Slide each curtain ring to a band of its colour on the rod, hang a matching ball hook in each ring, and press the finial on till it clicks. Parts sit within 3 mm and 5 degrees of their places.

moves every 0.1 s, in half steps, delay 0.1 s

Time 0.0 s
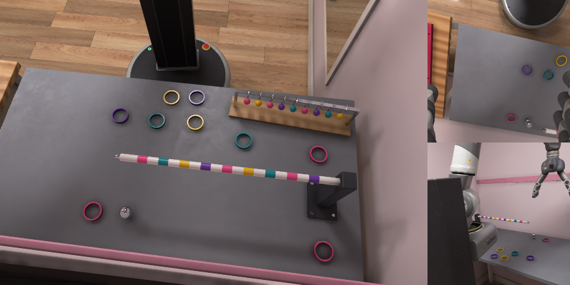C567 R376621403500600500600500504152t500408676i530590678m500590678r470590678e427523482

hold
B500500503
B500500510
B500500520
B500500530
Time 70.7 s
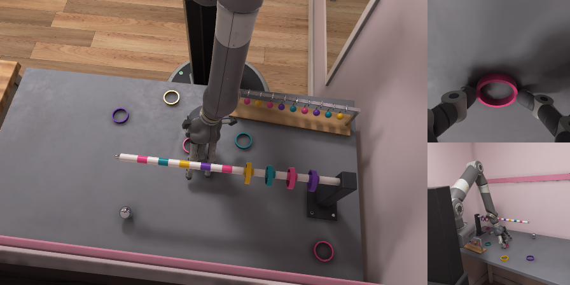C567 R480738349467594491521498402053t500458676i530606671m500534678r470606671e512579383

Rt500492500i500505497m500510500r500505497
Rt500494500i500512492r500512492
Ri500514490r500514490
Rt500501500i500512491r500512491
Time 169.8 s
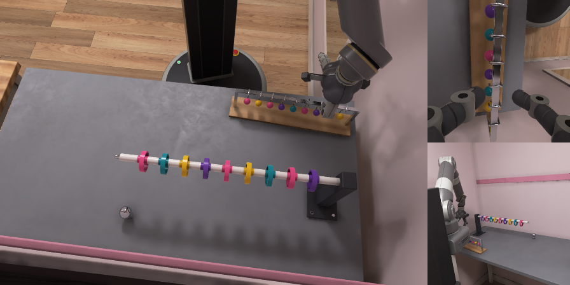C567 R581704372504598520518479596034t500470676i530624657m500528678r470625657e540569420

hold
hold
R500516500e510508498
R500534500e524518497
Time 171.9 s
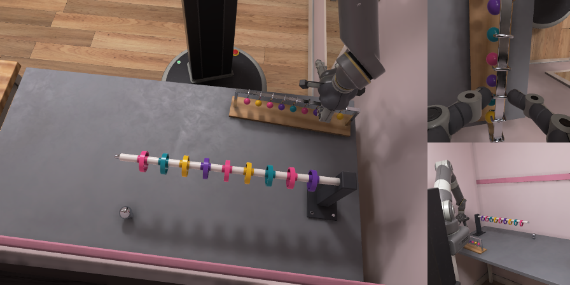C567 R581713372504598520518479596019t500479676i530624658m500521678r470624657e548575420

R499482499508500497500t500508497i500492506m500489496r500492506e500500497
R497470500515500498500i500492506r500492506e494502492
R501470511522500496500i500492506r500492505
R504472522527500495500i500492505r500492505
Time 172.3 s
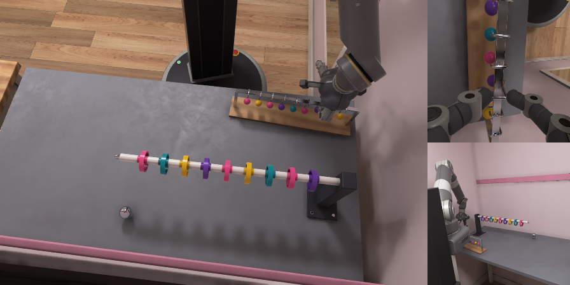C567 R581709373505596528518471594018t500479676i530613666m500520677r470612667e546575418

R502460521522500496500i500492505r500492505
R502442515514500497500i500493504r500492505
R502424507507500498500i500492504r500492505
R497420500501496501500
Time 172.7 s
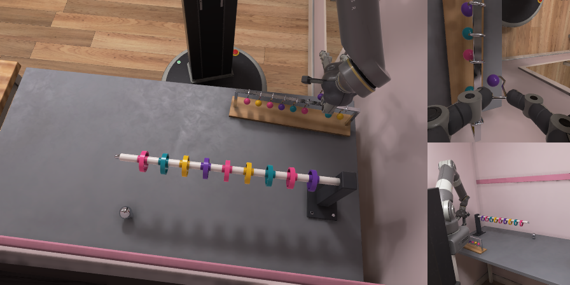C567 R582700376508591540517459590018t500479676i530605672m500520677r470604672e543574417

R487442485494484500500i500494503r500496502
R476470473489470501500i500495502
R463492463486460503500
R454504461483456504500
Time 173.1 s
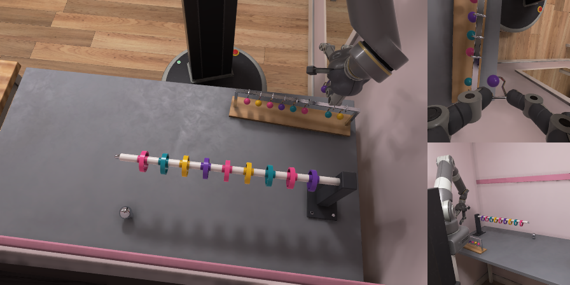C567 R579687374503593537506463593018t500479676i530597675m500520677r470597676e540568421

R444508463483454504500r500498500
R436508463482454505500e509488519
R429512457479456505500e523490529
R427516447476458505500e528494531
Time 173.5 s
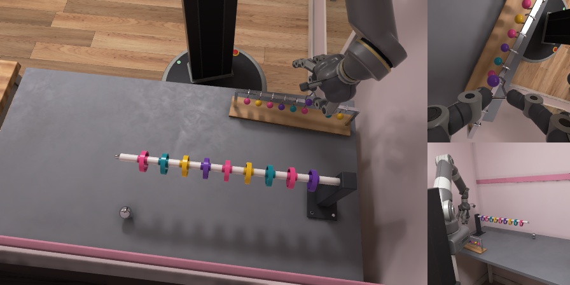C567 R566689365490597524474474593018t500479676i530595676m500520677r470595676e541566423

R425522434476460503500e534504523
R423526424476462500500e537514512
R424530420476464503500e538528502
R427534423479466505500e541538494
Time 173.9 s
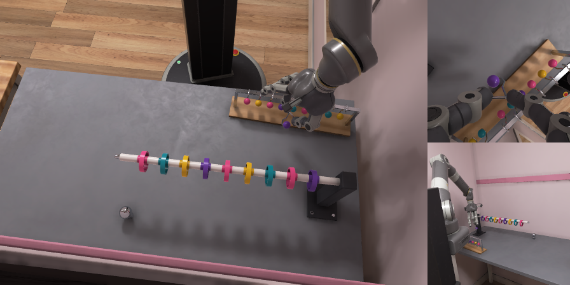C567 R549693350484599503446489583018t500479676i530595676m500520677r470595676e548567427

R438544438479464505500e541540494
R448554453478458507500e535536497
R459558471476456508500e520522496
R471560484476458508500e505512491
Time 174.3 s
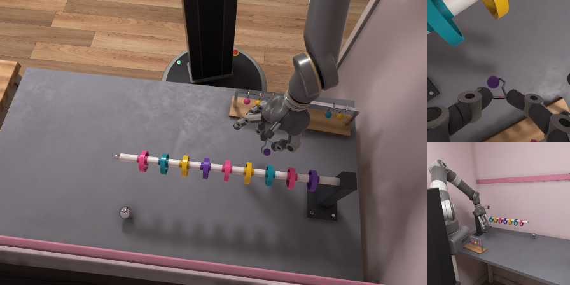C567 R535703336482597484424497565018t500479676i530595676m500520677r470595676e555576425

R480566495479462508500e495510485
R486568503482468508500
R496564513487482505500
R504556522494494500500
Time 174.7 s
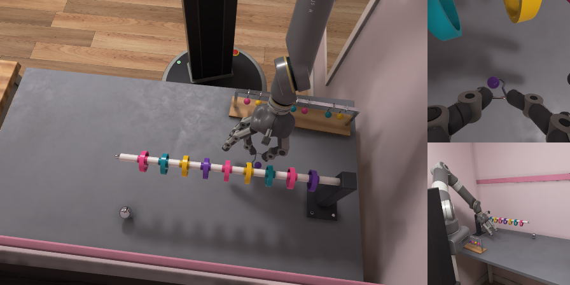C567 R531717333484592465408500540018t500479676i530595676m500520677r470595676e554579421

R510542531
R511526532
R513520533500500500500
R513524531
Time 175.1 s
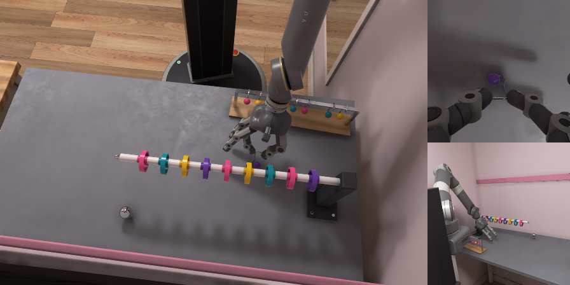C567 R532726339485591462407500537018t500479675i530595676m500520677r470595676e553581419

R511526526
R510526525
R505516515
hold
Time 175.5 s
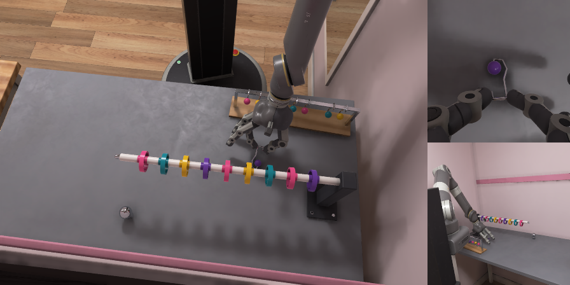C567 R535732346485591462407500537018t500479675i530595676m500520677r470595676e555583419

hold
Rt500505499m500492498
R500498500t500502499m500497499
Rt500499500m500501500
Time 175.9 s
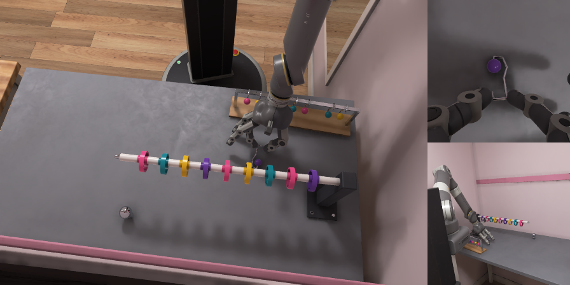C567 R535732346485591462407500537019t500479676i530595676m500521678r470595676e555583419

R499496499t500498500m500502500
R497490494500502503500t500497500m500503500
R497484492500506506500t500496500m500504500
R498488487499510507500t500491500i500514493m500507500r500514493
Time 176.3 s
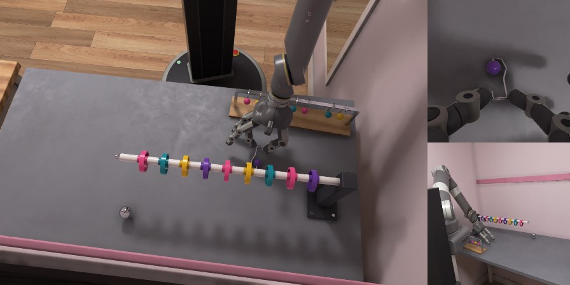C567 R535731345483591463408499538024t500477676i530595676m500523678r470595676e557583420

R499496483498514511500i500520489m500505500r500517491
R496502483499512513500i500520488r500520488
R501500487499510510500i500515489r500515489
R498498493i500511492m500501500r500512491
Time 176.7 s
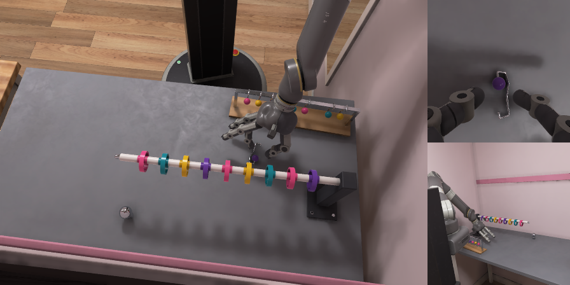C567 R534730342473589464412492546037t500469676i530615665m500529678r470614665e570592428

Ri500507494r500508494
hold
Ri500501499r500501499
R500502500i500504496
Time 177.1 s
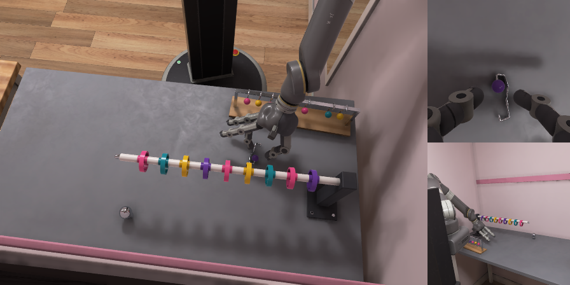C567 R534730341472589464413491548038t500468676i530621660m500530678r470623658e573595430

R494514495r500502498
R491528489
R490536488
R491534489
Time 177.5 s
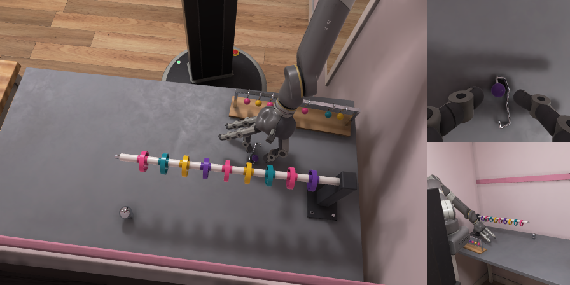C567 R532735340471589464413491548038t500468676i530622660m500530678r470623659e573599426

R494518492
hold
R499500501
hold
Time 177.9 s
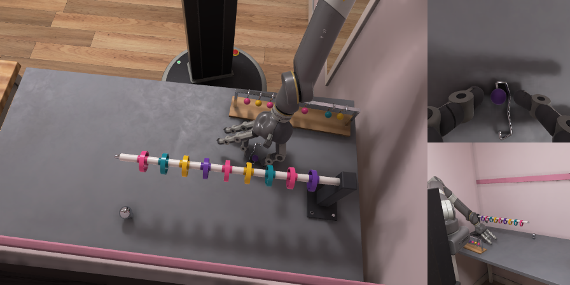C567 R532737339472589464413491548038t500468676i530622660m500530678r470623659e572601424

Rt500504500i500503497m500496500r500502498
hold
Rt500504500m500496500
Rt500504500m500496500
Rt500504500m500496500
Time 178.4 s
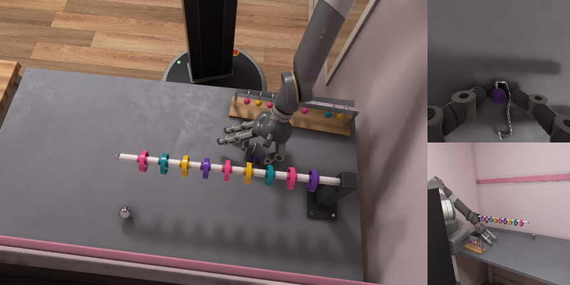C567 R531737339472589464413491548030t500472676i530621660m500526678r470622660e572601424

Rt500504500m500496500
Rt500504500m500496500
Rt500504500m500496500
Rt500504500m500496500
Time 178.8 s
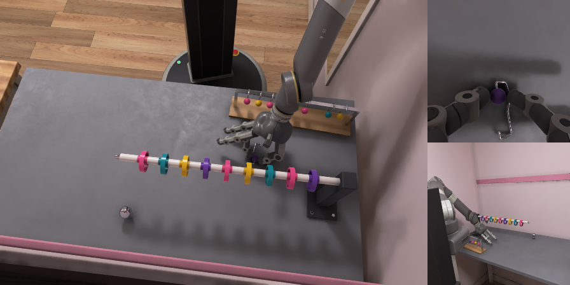C567 R531737339472589464413491548021t500477676i530621660m500521678r470622660e572601424

Rt500504500m500496500
Rt500499500m500499500
Rt500503499i500503497m500495498r500502498
Rt500506498i500499501m500489496r500498502
Rt500509497i500495504m500486495r500494505
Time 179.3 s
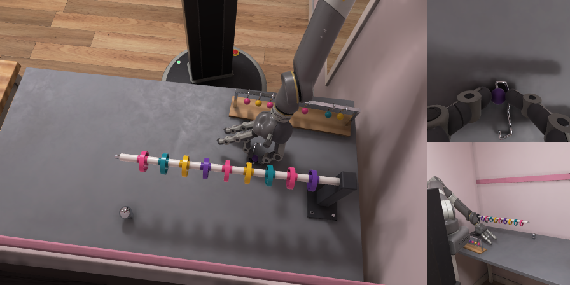C567 R531737339472589464413491548017t500478676i530621661m500519678r470622660e572601424

R500496500i500493506r500492506
R501476499500504497500t500510496i500492506m500487495r500492506
R501452499500508492500i500493505m500487495r500494504
R504446496499516480500t500511496m500486495r500498501
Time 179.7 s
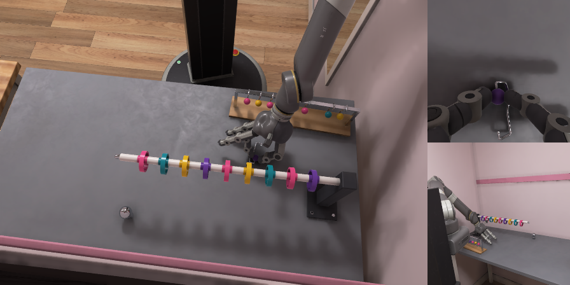C567 R532735339472589464413492549014t500479676i530613667m500517677r470611668e572599425

R507450493500526470500i500499501
R508454491501532463500r500503498
R510452492501532460500m500485494
R507450493501532460500
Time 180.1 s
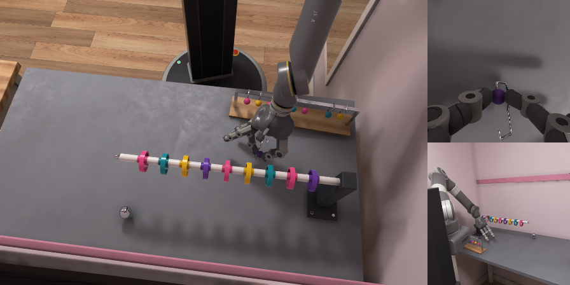C567 R533724337485593468424509564014t500480675i530608671m500517678r470604673e560584422

R507450493501534460500
R508452491501534460500
R510452492501532460500
R510454492501532460500
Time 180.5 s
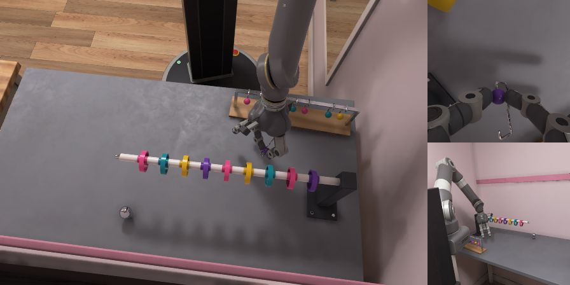C567 R536713336505595469449529581014t500480675i530608670m500517678r470605672e542571419

R511458494501532460500
R517464494501532460500
R518470495502532459500
R521478498502532459500
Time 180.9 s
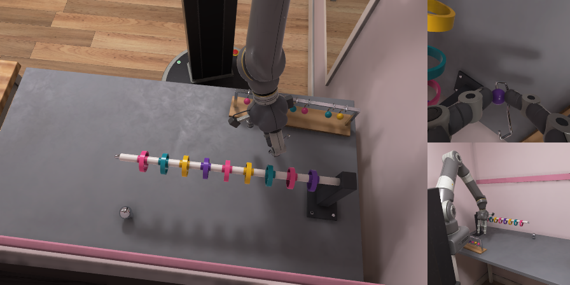C567 R540703334527590465486540591014t500480675i530608670m500517678r470606672e522562418

R524482497504532460500
R527490497504532460500
R530494497504532460500
R530500500504532460500
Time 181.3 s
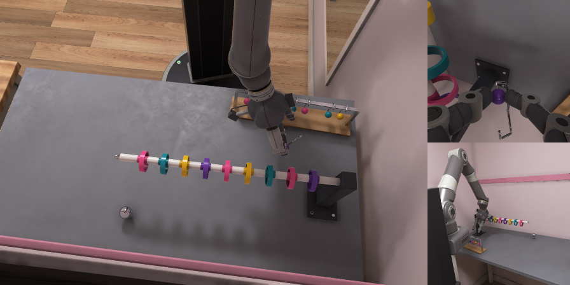C567 R545699333541581459517538591014t500480675i530608670m500517678r470606672e515561417

R533504500504532460500
R533506500504532460500
R534508498504532460500
R531512496504534460500
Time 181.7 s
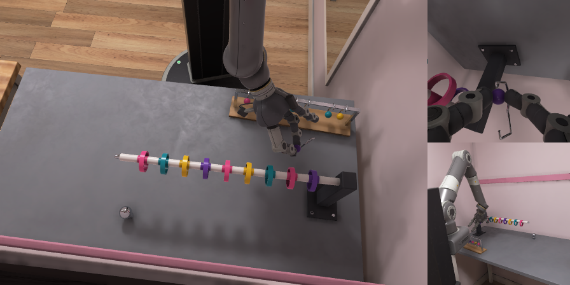C567 R553700333553566448553522582014t500480675i530608670m500517678r470606672e511566412

R531514490502534462500
R527522482501536463500
R526530475500536465500
R523538466500536467500
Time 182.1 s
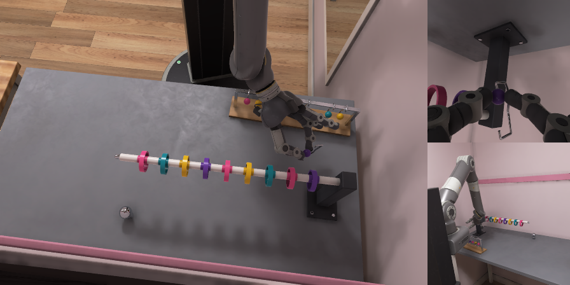C567 R559702330555554436574504567014t500480675i530608670m500517678r470606672e511572406

R518540460500534473500
R512538463499528483500
R509530473499520489500
R505516486500510494500
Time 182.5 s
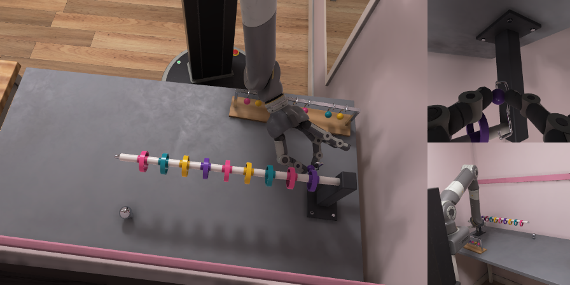C567 R563710321547543423588488546014t500480675i530608670m500517678r470606672e513586397

R501504496
hold
hold
R498500485
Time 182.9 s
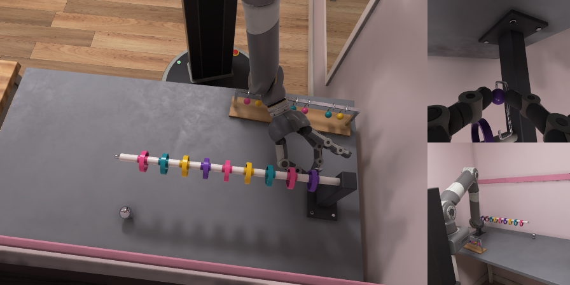C567 R563712320544542421589486542014t500480675i530608670m500517678r470606672e514589396

R496500469
R494500465
R494500468e487510494
R489498476499500499500e481508494
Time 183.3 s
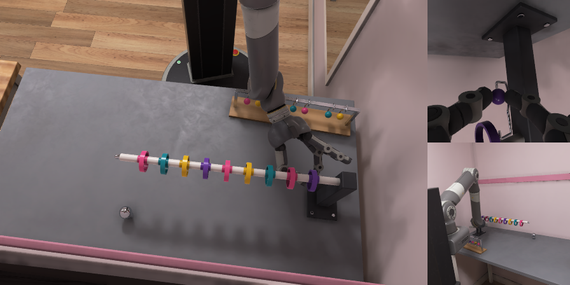C567 R563712314544542421589486543014t500480675i530608670m500517678r470606672e513590395

R484500488500500497500e483506495
R481500497498500496500e483504495
R482500502498500496500
R485506502500500494500
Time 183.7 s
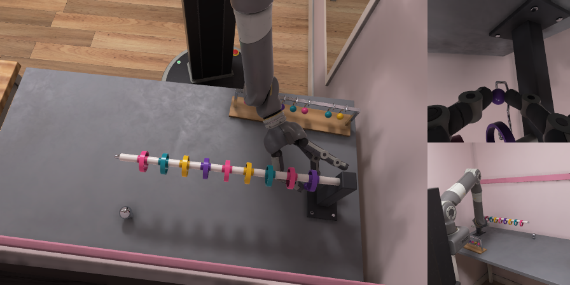C567 R560712311545541421589484543014t500480675i530608670m500517678r470606672e509591394

R492514500500500494500
R499518499500500494500
R501518499498500496500
hold
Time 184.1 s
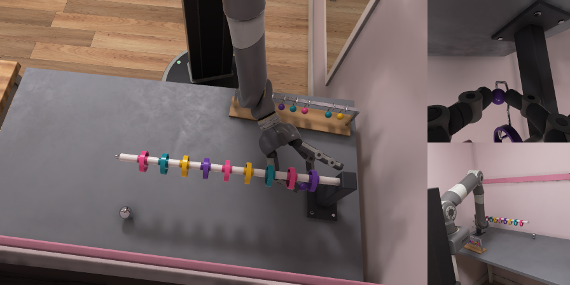C567 R558715311547538420588481543014t500480675i530608670m500517678r470606672e506596391

R499502501
hold
hold
Rt500507498m500489496r500502499
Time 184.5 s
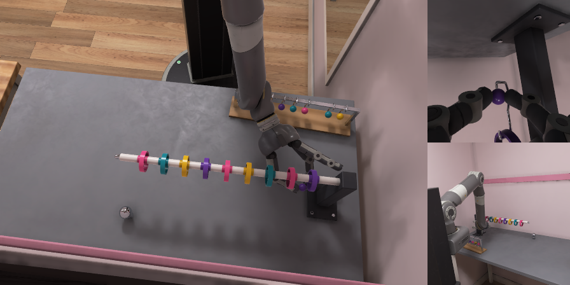C567 R558716311547538420588480543014t500480675i530608670m500517678r470606672e506596391

R499500501t500502499m500496499r500501500
Rt500499500m500501500
R497498506t500498500m500502500
R489490517t500497500m500503500
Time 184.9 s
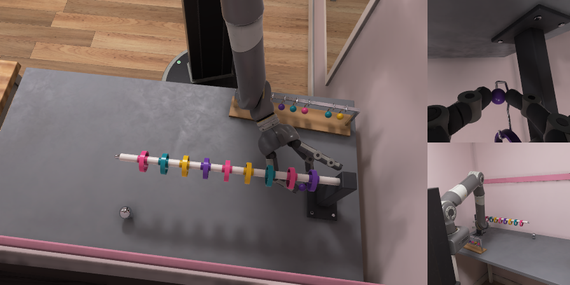C567 R557716311547538420588480543017t500479676i530608670m500519678r470606672e506596391

R482484532500496500500t500496500m500504500
R475476548501488501500t500493500i500508494m500508500r500509494
R472472558500478503500t500493500m500507500r500507495
R470470562500466506500i500509493r500513490
